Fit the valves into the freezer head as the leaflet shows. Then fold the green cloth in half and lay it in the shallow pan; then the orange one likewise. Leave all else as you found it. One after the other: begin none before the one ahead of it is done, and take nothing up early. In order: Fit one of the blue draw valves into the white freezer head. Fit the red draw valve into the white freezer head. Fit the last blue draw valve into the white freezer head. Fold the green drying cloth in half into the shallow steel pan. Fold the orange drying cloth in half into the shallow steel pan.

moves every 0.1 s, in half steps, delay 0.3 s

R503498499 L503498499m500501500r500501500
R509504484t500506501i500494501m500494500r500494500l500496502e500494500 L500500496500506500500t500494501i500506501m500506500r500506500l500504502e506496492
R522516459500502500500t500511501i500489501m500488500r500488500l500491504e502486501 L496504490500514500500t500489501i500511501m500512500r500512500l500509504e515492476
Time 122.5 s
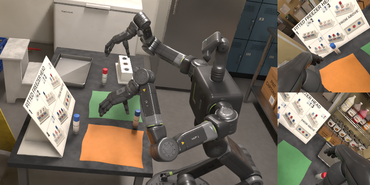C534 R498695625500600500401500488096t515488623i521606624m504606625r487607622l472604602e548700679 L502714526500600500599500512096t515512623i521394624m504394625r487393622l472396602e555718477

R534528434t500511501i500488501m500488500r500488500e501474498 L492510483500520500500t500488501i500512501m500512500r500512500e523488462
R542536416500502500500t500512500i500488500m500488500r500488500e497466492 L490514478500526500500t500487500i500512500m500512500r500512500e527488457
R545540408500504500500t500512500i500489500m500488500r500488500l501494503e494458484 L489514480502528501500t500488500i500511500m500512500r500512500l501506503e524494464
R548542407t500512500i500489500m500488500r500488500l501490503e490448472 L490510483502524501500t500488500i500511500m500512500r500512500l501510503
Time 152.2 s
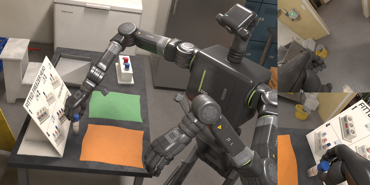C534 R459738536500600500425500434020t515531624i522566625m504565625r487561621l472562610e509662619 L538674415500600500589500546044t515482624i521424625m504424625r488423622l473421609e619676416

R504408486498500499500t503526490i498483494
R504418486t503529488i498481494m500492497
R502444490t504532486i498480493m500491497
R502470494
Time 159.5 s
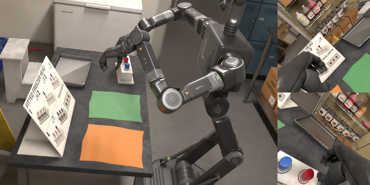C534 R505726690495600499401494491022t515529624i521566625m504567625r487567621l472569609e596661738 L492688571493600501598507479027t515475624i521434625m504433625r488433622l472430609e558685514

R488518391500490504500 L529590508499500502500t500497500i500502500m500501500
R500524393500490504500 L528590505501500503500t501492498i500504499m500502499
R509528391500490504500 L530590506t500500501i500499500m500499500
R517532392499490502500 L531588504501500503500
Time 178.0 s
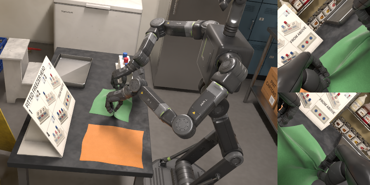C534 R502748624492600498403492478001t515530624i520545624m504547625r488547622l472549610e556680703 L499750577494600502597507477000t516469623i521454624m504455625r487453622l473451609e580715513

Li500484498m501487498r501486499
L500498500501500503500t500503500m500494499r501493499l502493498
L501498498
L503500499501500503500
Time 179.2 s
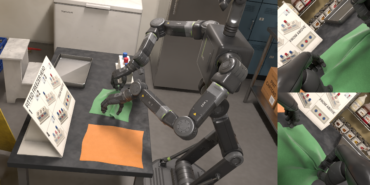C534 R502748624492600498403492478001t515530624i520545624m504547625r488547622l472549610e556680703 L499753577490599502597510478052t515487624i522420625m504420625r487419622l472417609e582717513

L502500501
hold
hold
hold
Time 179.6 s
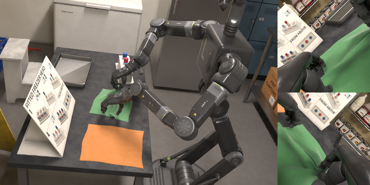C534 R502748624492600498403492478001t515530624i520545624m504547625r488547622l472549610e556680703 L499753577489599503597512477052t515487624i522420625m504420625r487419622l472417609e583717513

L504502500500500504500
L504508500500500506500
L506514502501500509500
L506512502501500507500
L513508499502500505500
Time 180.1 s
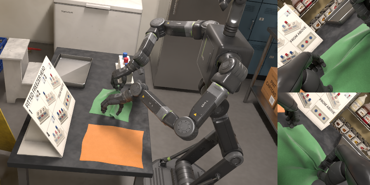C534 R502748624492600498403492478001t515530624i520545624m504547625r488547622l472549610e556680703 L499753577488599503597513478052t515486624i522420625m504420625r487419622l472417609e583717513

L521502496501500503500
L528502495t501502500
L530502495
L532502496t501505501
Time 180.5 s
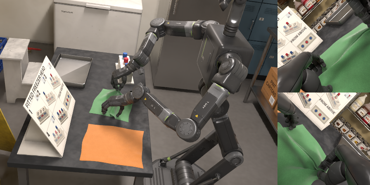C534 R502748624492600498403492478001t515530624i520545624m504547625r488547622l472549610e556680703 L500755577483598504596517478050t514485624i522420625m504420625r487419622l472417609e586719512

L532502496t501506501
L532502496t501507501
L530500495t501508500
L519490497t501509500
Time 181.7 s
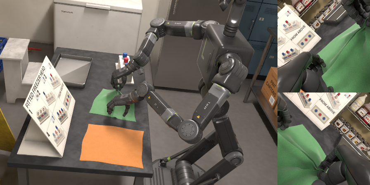C534 R502748624492600498403492478001t515530624i520545624m504547625r488547622l472549610e556680703 L506753576490599502597510477054t515489624i522420625m504420625r487419622l472417609e586718510

L497498501499500497500
L502498501
hold
hold
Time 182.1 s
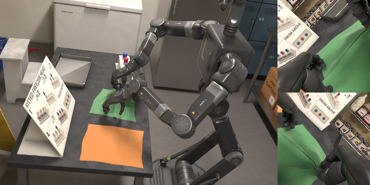C534 R502748624492600498403492478001t515530624i520545624m504547625r488547622l472549610e556680703 L502753577499600500597501477053t515487624i522420625m504420625r487419622l472417609e580716515

L502506501501500498500
L501514503500500494500
L501518503
L500516500
L502510501
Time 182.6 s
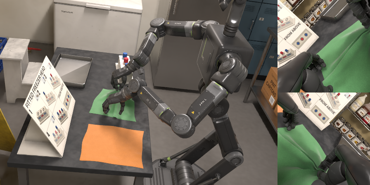C534 R502748624492600498403492478001t515530624i520545624m504547625r488547622l472549610e556680703 L502753578500600499597500477053t515487624i522420625m504420625r487419622l472417609e579716515

hold
hold
hold
hold
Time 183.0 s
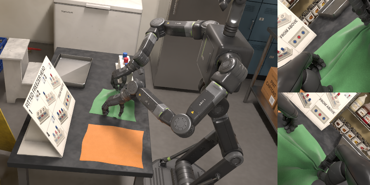C534 R502748624492600498403492478001t515530624i520545624m504547625r488547622l472549610e556680703 L501757578503600500597497477052t515487624i522420625m504420625r487419622l472417609e579716516

L503502499
L504502500t500494500i500505500m500505500r500506500l500506500
Lt500489500i500511500m500511500r500512500l500512500
L507502499t500488500i500511500m500512500r500512500l500513500
L510502498t500489500i500511500m500508500r500513500l500512500
Lt500490500i500509501m500496500r500506500l500505500
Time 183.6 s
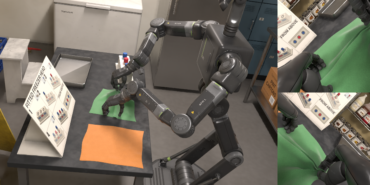C534 R502748624492600498403492478001t515530624i520545624m504547625r488547622l472549610e556680703 L501757578502600500597498477048t515485624i521422625m504421625r487422622l472420609e579716516

L510504498t500495499i499502500m500503500
L510504498t502481494i499509497m500510498r500502500l500502500
L510504498t503470487i499517493m500516496r500503500l500504500
L510502498t503471487i499517494m501515496
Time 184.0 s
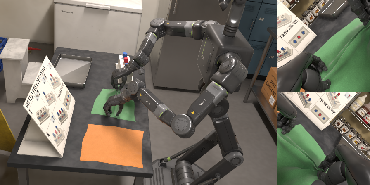C534 R502748624492600498403492478001t515530624i520545624m504547625r488547622l472549610e556680703 L502757578502600500597498477027t515472625i522435625m504427625r487435622l472433609e580716516

L508500497i500512496m501510498r500503500l500503500
L508504497t502483491r500503500l500502500
L508504497t502484493m500506499r500503500l500503500
L509504495t501488495i499512497r500503500l500503500
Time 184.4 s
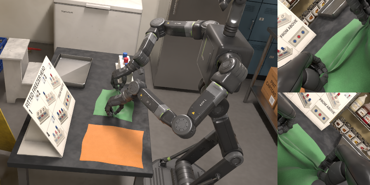C534 R502748624492600498403492478001t515530624i520545624m504547625r488547622l472549610e556680703 L503757578502600500597498477001t517456620i520441623m504439623r487438622l472437609e580717515

L510504496t500492497i499510497m500504499r500503500l500503500
Lt500496499i499508498m500503499r500503500l500503500
Lt499500501i499506499m500502500
Lt499503501i499504499
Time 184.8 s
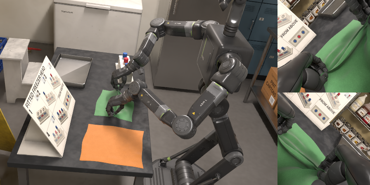C534 R502748624492600498403492478001t515530624i520545624m504547625r488547622l472549610e556680703 L504756578502600500597498477000t517455620i521441624m504440624r487442622l472440609e581717515

Lt499505502i500503500m500501501r500501500
L506506496t499505502l501501500
Lt499505502i500501500
Lr500501500
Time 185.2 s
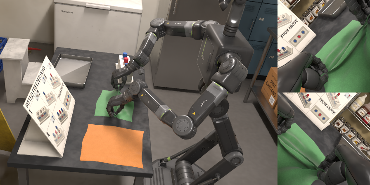C534 R502748624492600498403492478001t515530624i520545624m504547625r488547622l472549610e556680703 L504756578502600500597498477001t516457621i521442625m504440624r487444622l472443609e581717515

Lt500503501l500501500
hold
R500496500 L506498496i500499500
R500494500 L509486495499500502500t500504501i500497501m500498501r500496500l500496500
R501492498 L515478495501500507500t500506501i500494501m500496501r500492500l500493500
R503492497500498500500 L524476495503500514500t500507501i500494501m500496500r501492499l500493500
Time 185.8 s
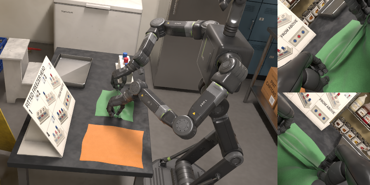C534 R502748624492600498403492478001t515530624i520545624m504547625r488547622l472549610e556680703 L504757578502600500597498477006t515463623i521443625m504441625r487446622l473444609e581717515

R503492497 L537480494505500519500i500496500r500493500l500493500
R503492499 L551488491506500522500r500496500l500495500
R502492501500498500500 L555500493504500521500
R502492501 L542514494504500517500
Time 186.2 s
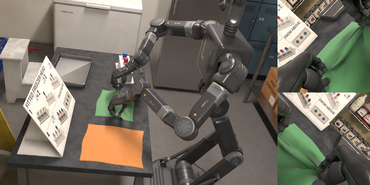C534 R502747624492600498403492478001t515530624i520545624m504547625r488547622l472549610e556679703 L507753577498600500597503477016t515468624i521437626m504437626r487439622l473438609e584717512

R502492501500498500500 L523522497502500510500
R503492499 L510524498
R501492498500498500500 L508518501
L516508504
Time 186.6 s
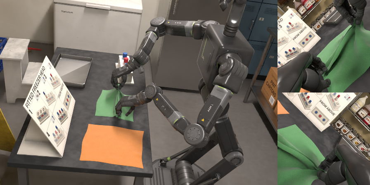C534 R502746624492600498403492477001t515530624i520545624m504547625r488547622l472549610e556678703 L516753576484599504596517477020t515471625i521436625m504436625r487435622l472433609e595720506

R500494500500498500500 L527508507500500500500t500501500
R502494501 L539506510
R502492501500498500500 L551504513t502506501
R504492500 L555504513t502508502
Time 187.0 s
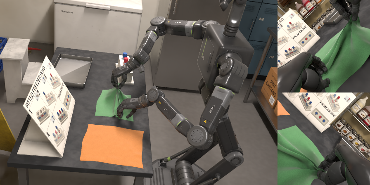C534 R502745624492600498403492476001t515530624i520545624m504547625r488547622l472549610e556678703 L517756575482598504596519478017t514468624i521436625m504436625r487435622l472433609e598721506

R503490499500498500500 L554504512t502510502e526504494
L550504510t502511502
R500492500500498500500 L540504508t503512502
R503492499 L528504505t502512503
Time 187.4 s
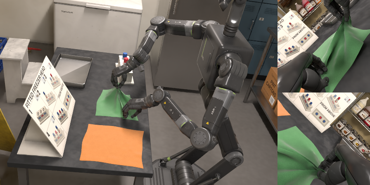C534 R502744624493600498404492475001t515530624i520545624m504547625r488547622l472549610e556677704 L524756577481598504596519478014t514465623i521436625m504436625r487435622l472433609e603723505

L516494503t503518502i500495500m500495500r500495500l500495500
L508476501500500496500t502521502i500493500m500493500r500493500l500493500
L489462500499500493500t502521501
L464458498498500490500t500508500
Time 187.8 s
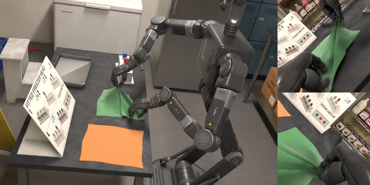C534 R502743624493600498404493473001t515530624i520545624m504547625r488547622l472549610e556676704 L532756579481598504595520478016t515467623i521436625m504436625r487435622l472433609e607724504

R500498500 L441470497495500485500t498495500
L418482494496500483500t498490500
L410490492496500483500t498491499
L416498493497502486500
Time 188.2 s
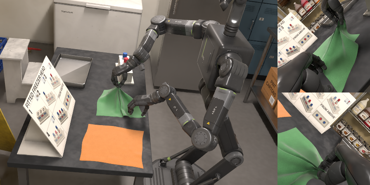C534 R502742624493600498404493473001t515530624i520545624m504547625r488547622l472549610e556676704 L532752579484599504596516477043t517488625i521429625m504430625r487429622l472427609e602723505

L440500494498500490500e449480518
L471500496498500495500
hold
hold
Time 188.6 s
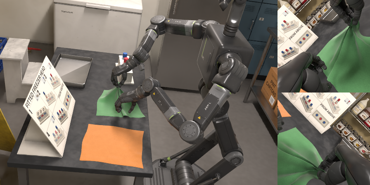C534 R502743624493600498404493473001t515530624i520545624m504547625r488547622l472549610e555676704 L514749578497600501597503477034t515478624i521429625m504429625r487428622l472426609e587719511

hold
hold
hold
L500500500
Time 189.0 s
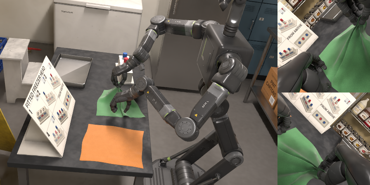C534 R502742624493600498404493473001t515530624i520545624m504547625r488547622l472549610e555676704 L510749577499600500597500477034t515478624i521429625m504429625r487428622l472426609e584717512

hold
L501498498
hold
hold
L502498501
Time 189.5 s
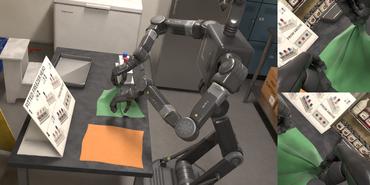C534 R502742624493600498404493473001t515530624i520545624m504547625r488547622l472549610e555676704 L510749577499600500597501477034t515478624i521429625m504429625r487428622l472426609e584717512

Lt500503500i500497500m500497500r500497500l500497500
R502498501500498500500 L505502509500498500500m500496500l500496500
R503498503500496500500 L510504517502494501500t500503500i500497500r500497500l500497500
R502498505500496500500 L514508523502494501500
R502496505499496502500 L513508521500494500500
